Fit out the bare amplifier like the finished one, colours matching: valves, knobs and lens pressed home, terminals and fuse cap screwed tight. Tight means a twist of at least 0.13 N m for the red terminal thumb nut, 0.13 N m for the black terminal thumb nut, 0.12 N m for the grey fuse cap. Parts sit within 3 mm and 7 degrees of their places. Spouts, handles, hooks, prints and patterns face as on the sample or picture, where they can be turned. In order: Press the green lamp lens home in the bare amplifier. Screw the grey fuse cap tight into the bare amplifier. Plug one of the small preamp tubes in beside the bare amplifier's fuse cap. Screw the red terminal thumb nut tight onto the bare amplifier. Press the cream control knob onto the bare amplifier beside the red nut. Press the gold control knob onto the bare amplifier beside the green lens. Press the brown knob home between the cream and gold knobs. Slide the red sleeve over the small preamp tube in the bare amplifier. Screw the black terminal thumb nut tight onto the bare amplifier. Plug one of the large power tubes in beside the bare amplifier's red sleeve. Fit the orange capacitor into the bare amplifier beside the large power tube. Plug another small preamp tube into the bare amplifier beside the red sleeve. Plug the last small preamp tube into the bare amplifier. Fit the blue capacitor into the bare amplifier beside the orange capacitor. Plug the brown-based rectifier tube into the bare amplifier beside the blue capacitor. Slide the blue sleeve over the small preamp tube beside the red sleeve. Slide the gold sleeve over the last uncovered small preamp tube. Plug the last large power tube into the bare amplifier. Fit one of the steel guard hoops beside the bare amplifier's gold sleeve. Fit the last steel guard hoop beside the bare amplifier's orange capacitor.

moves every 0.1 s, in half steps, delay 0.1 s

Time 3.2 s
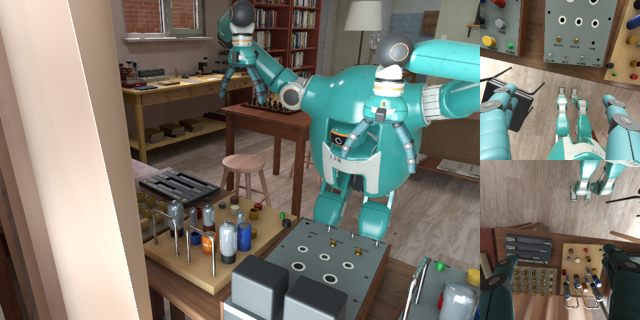C521 R500550518500600500585500447126t500425646i512574647m488574647e490508590 L577570434500600501415500553126t500575645i512426647m488426647e650524431

hold
B502498499
B507493495
B513487491
B519480487
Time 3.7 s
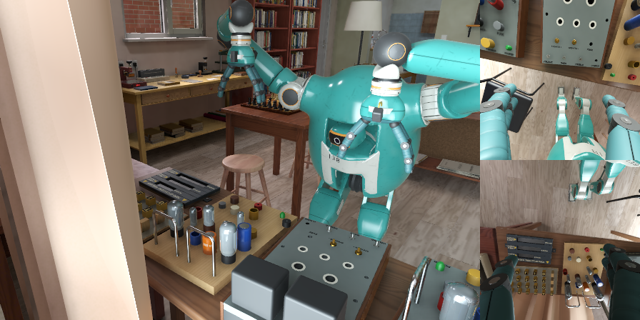C521 R497550519500600500584500446126t500425646i512574647m488574647e487508591 L572570434500600501416500554126t500575645i512426647m488426647e645524429

B524474483
B529470480
B531467478
B533466477
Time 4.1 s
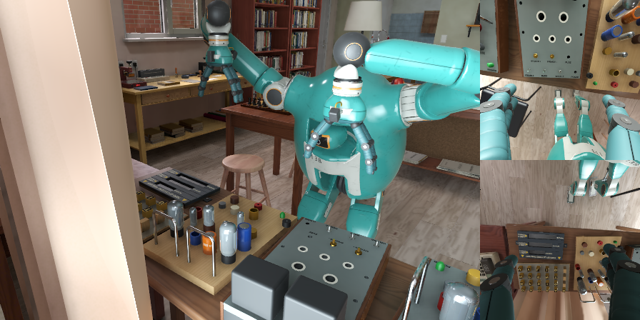C521 R480550522500600500581500442126t500425646i512574647m488574647e476508594 L551570433500600501419500558126t500575645i512426647m488426647e628524426

B533466477
B532467478
B529469480
B525473482
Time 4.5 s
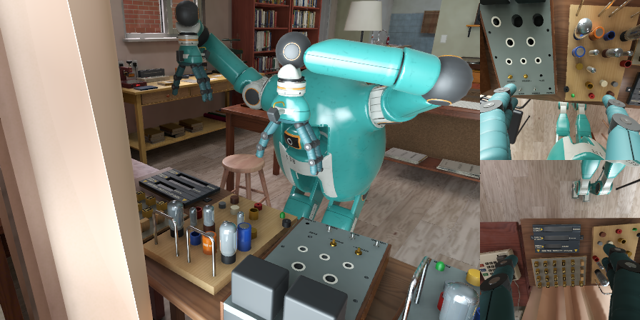C521 R457550527500600500577500437126t500425646i512574647m488574647e459508599 L522570433501600501423500564126t500575645i512426647m488426647e598524421

B520478485
B515484489
B509491494
hold
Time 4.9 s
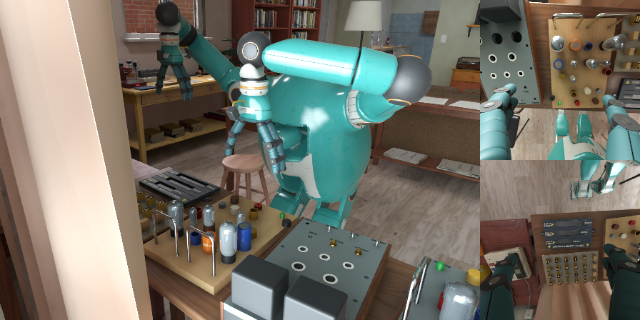C521 R443551531500600500575500433126t500425646i512574647m488574647e447508604 L504571435501600501426500567126t500575645i512426647m488426647e577524419

hold
hold
hold
hold
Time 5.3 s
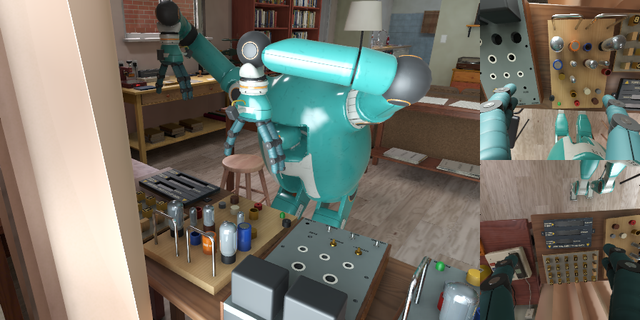C521 R445550531500600500575500433126t500425646i512574647m488574647e447508604 L505570435500600501426500567126t500575645i512426647m488426647e577524419

L500490500500498500500t500494500i500506500m500506500
L505478503500496500500t500488500i500512500m500512500
L514474517500490500500t500488500i500512500m500512500
L528480535500482500500t500490500i500511500m500511500
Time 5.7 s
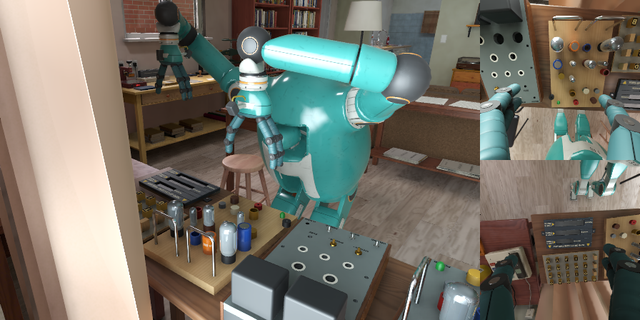C521 R444550531500600500575500433126t500425646i512574647m488574647e447508604 L506567436500600501424500565115t500567646i512435647m488435647e577523419

L539508547500476500500t500493500i500511500m500511500
L545540556500474500500t500495500i500511500m500511500
L545560556500472498500t500495500i500511500m500511500
L542566552500472498500t500494500i500511500m500511500e523506495
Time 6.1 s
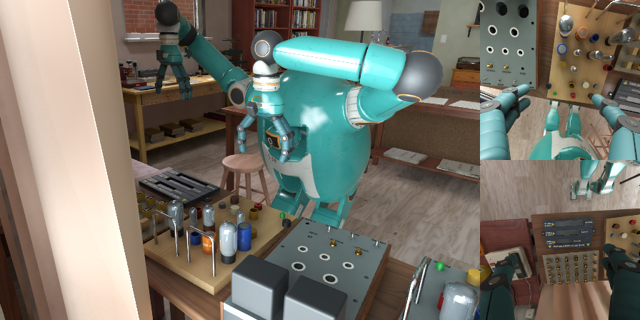C521 R444550531500600500575500433126t500425646i512574647m488574647e447508604 L515573448501600500412501548091t500557646i512449647m488449647e584523418

L539572549500474500500t500493500i500511500m500511500
L536576545500476500500t500492500i500511500m500511500
L533582538500478500500t500491500i500512500m500512500
L528584533502480500500t500491500i500512500m500512500
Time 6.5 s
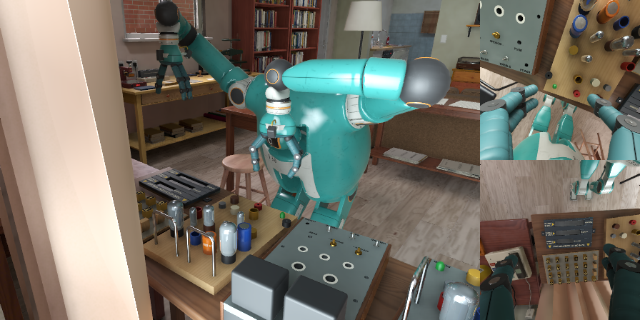C521 R444550531500600500575500433126t500425646i512574647m488574647e447508604 L523588457501600499406501533073t500550646i512460647m488460647e586525418

L522588526502482500500t500491500i500512500m500512500
L515588521500486500500t500491500i500512500m500512500e482534492
L509582514500488500500t500489500i500512500m500512500
L506570507500490500500t500488500i500506500m500506500
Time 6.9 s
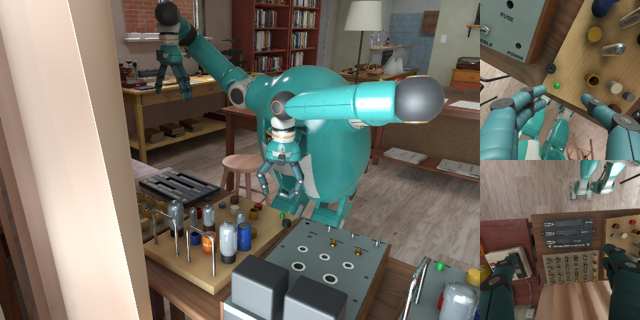C521 R444550531500600500575500433126t500425646i512574647m488574647e447508604 L527607462501600500402501521049t500540646i512474647m488474647e583532415

L505552503500494500500t500488500i500505500m500505500
L502532500500496500500t500487500
L500514500t500495499i500506499m500506499
Lt500487495i500512496m500512496
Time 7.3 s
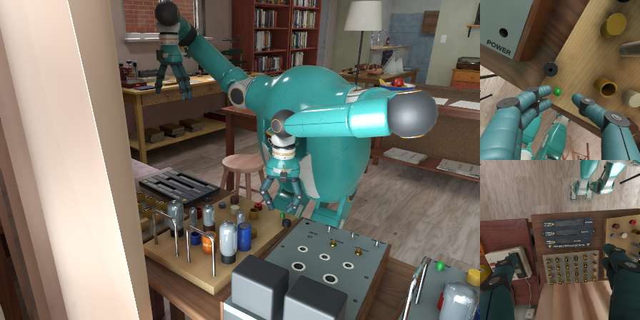C521 R444550531500600500575500433126t500425646i512574647m488574647e447508604 L528617463502600500401502516028t500525646i512480647m488480647e581539414

Lt500496499i500502499m500502499
Li500497501m500497501
L500500500t500502502
L502506502i500496501m500496501
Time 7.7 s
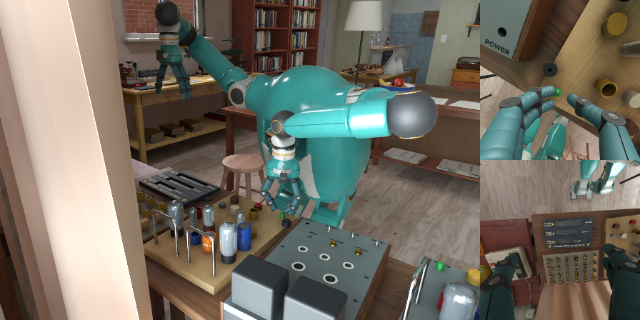C521 R444550531500600500575500433126t500425646i512574647m488574647e447508604 L528617463502600500401502516021t500520645i512482646m488482646e581539414

L505512503
L505518503
L502520502
L500516502
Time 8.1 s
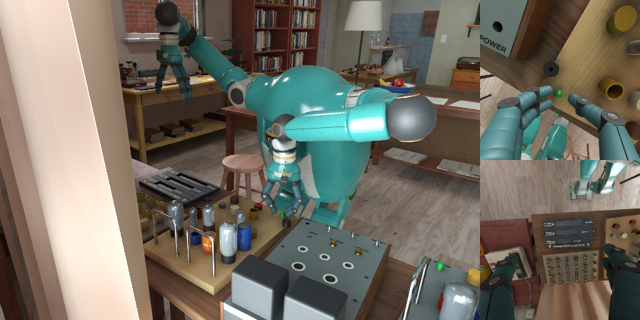C521 R444550531500600500575500433126t500425646i512574647m488574647e447508604 L529620464502600500401502516023t500521645i512481647m488481647e580542414

L500510500
L500506500
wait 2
Lt500496500i500505500m500505500
hold
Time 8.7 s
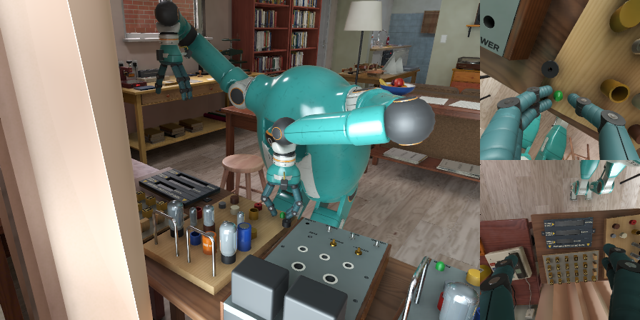C521 R444550531500600500575500433126t500425646i512574647m488574647e447508604 L529621464501600500401501516023t500520645i512481647m488480646e580542414

Lt500496500m500500501
Lt500496500i500505500m500499500
Lt500496500i500505500
Lt500496500i500505500
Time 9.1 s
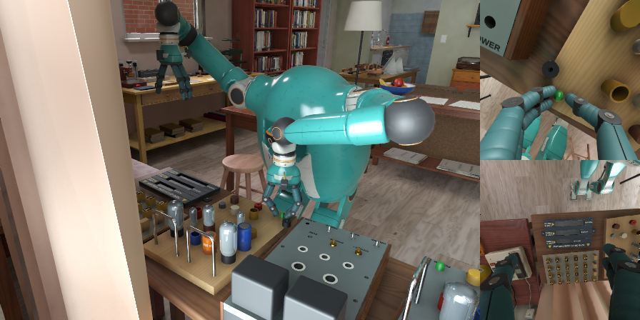C521 R444550531500600500575500433126t500425646i512574647m488574647e447508604 L529621464502600500401502516014t500515645i512487647m488481647e580542414

Lt500496500i500505500
Lt500496500i500501500
Lt500498499i500503499m500503499
Lt500494497i500506497m500506498
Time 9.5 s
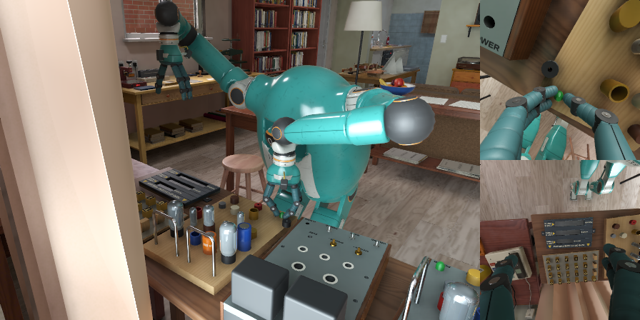C521 R444550531500600500575500433126t500425646i512574647m488574647e447508604 L529621464501600500401501516011t500513646i512488647m488481647e580542414

Lt500489495i500510496m500510497
Lt500489495i500511496
L500496500i500511496m500506498
L500484500500498500500t500491496i500512496m500504499
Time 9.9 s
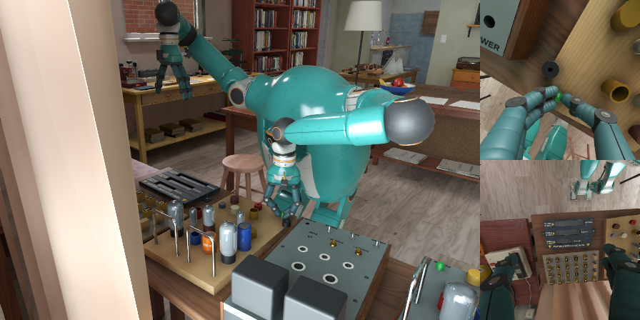C521 R444550531500600500575500433126t500425646i512574647m488574647e447508604 L529621464502600500401502516004t500510644i512489647m488488644e580542414

L506468490500486500500t500493497i500511496m500502499e519474502
L513452475500466500500t500495498i500509496m500501500e541464501
L522448458502448498500e560464505
L529456445502432498500e575474506
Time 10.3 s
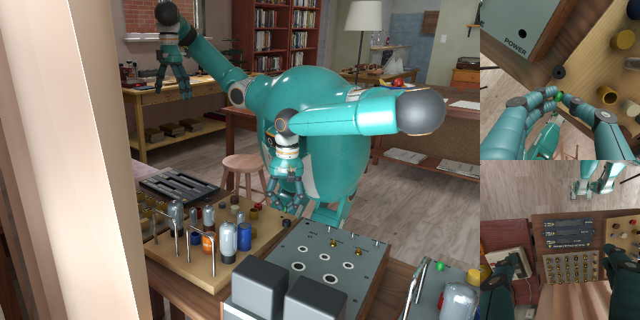C521 R444550531500600500575500433126t500425646i512574647m488574647e447508604 L531613460502600500400502498005t500511644i512489647m488488645e585538414

L532466438502424498500t500494498i500509497e578478510
L533470436502424498500
L532478440502430498500
L529492445501436496500
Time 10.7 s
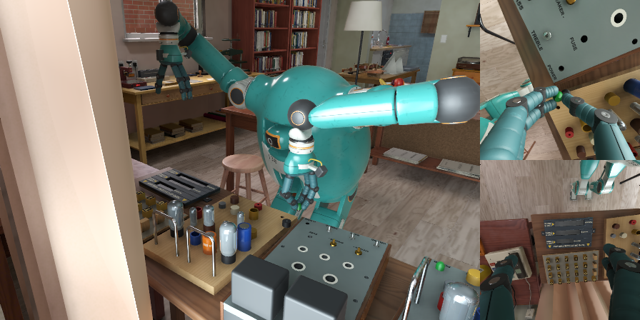C521 R444550531500600500575500433126t500425646i512574647m488574647e447508604 L538606447503600503416504446005t500511645i512489647m488488645e602532416

L520506459502452498500
L511518477500472498500
L504518491498488498500
hold
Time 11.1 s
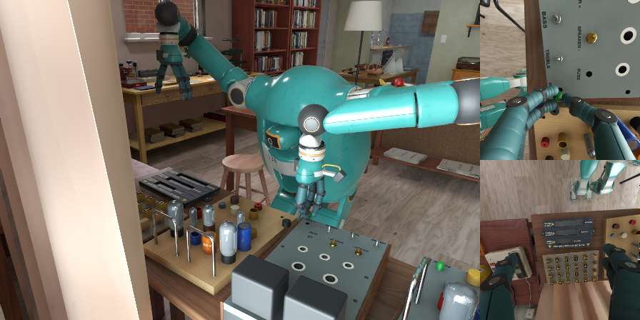C521 R444550531500600500575500433126t500425646i512574647m488574647e447508604 L542608439504600504437506422005t500511645i512489647m488488645e610534418

L500502502500500500500
L500500500
hold
hold
L498502498502500500500
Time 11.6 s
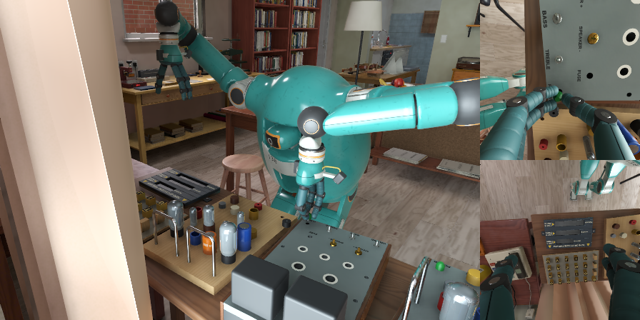C521 R444550531500600500575500433126t500425646i512574647m488574647e447508604 L542608439504600504437506422005t500511645i512489647m488488645e610534417

L498506498
L498510498i500510496m500502499
L500512500
L500512500
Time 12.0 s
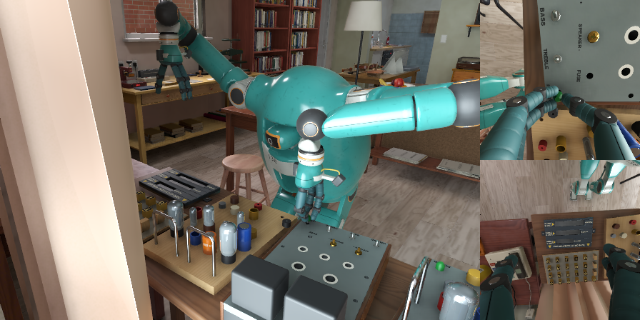C521 R444550531500600500575500433126t500425646i512574647m488574647e447508604 L541610439504600505437506422005t500511645i512490647m488488645e609534417

L500512500
L500512500
L500510500
L500500500t500492497i500511495m500503499
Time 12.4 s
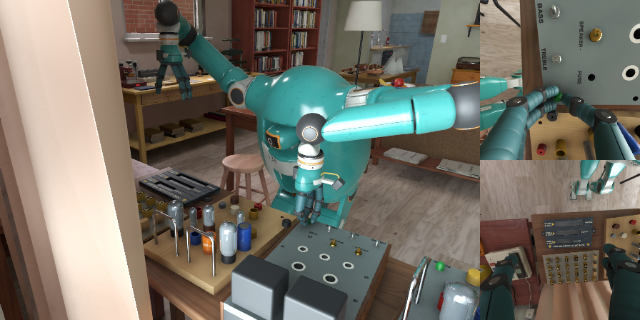C521 R444550531500600500575500433126t500425646i512574647m488574647e447508604 L541612439504600505437506422004t500511644i512490647m488488644e609535417

Li500512495
hold
hold
hold
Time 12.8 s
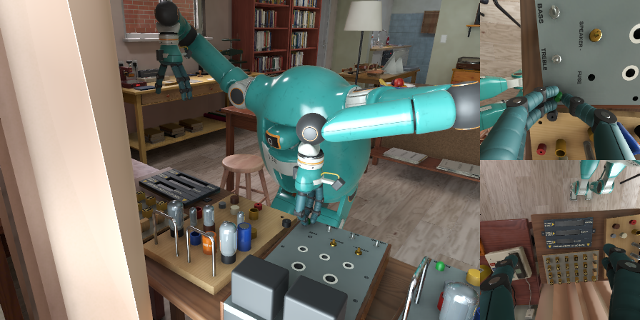C521 R444550531500600500575500433126t500425646i512574647m488574647e447508604 L541612439504600505437506422004t500511645i512490647m488489644e609535417

hold
L500500500t500493497i500510496
L500498500t500497499i500504499m500501500
Lt500501500i500499500m500499500
Lt500502500i500498500m500498500
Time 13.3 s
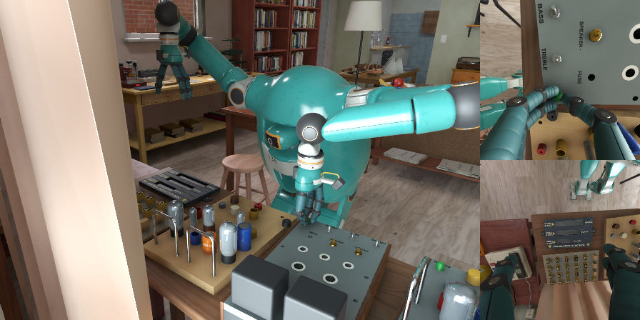C521 R444550531500600500575500433126t500425646i512574647m488574647e447508604 L541612439504600505437507422005t500511645i512490647m488489644e609535417

Lt500503500i500497500m500497500
Lt500504500i500496500m500495500
L500494500
L502488502t500503500i500497499m500498500
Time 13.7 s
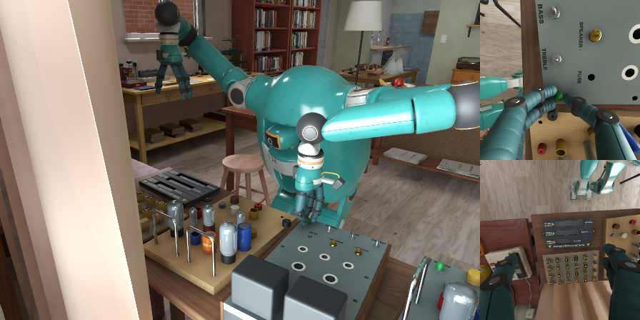C521 R444550531500600500575500433126t500425646i512574647m488574647e447508604 L541612439504600505437507422012t500515645i512486647m488485645e609535417

L502484502t500503500i500497499m500500501
L502484502498502502500m500500501
Lt500502500i500498500m500499501
L500498500498500500500m500499501
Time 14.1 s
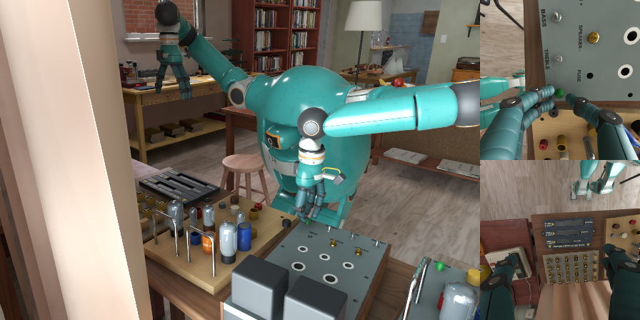C521 R444550531500600500575500433126t500425646i512574647m488574647e447508604 L541609439503600505437506423017t500518645i512483646m488484645e610534417

Lm500499501
Lm500499501
Lt500497500i500503500m500503500
Lt500496500i500504500m500504500
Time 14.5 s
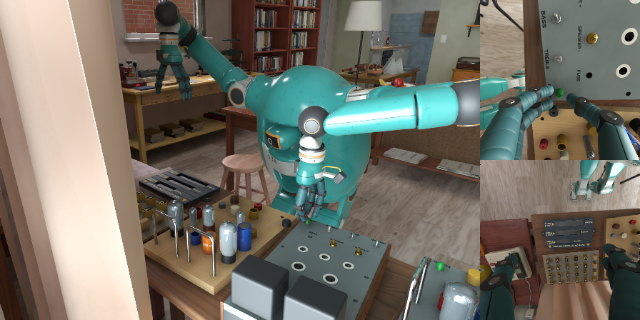C521 R444550531500600500575500433126t500425646i512574647m488574647e447508604 L541608439503600504437505423019t500518645i512482646m488483646e610534418

Li500504500m500505500
Lt500496500i500504500m500504500
Lt500496500i500504500m500505500
Lt500496500i500504500m500505500
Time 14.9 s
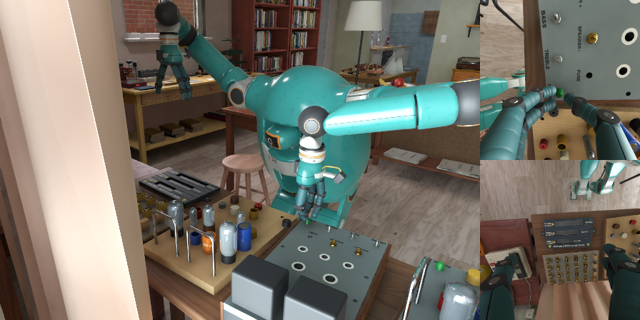C521 R444550531500600500575500433126t500425646i512574647m488574647e447508604 L541608439503600504437505423009t500513645i512487646m488488646e610534418

Lt500496500i500505500m500505500
Lt500496500i500505500m500505500
Lt500496500i500505500m500505500
Lt500496500i500505500
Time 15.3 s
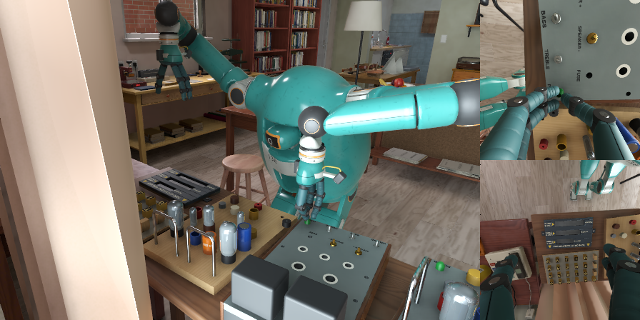C521 R444550531500600500575500433126t500425646i512574647m488574647e447508604 L541608439503600504437505423000t500509645i512492647m488493647e610534418

Lt500498499i500502499m500502499
L500504500t500488494i500510495m500510495
L500510500t500477486i500518490m500519490
L500512500t500471480i500524486m500524486
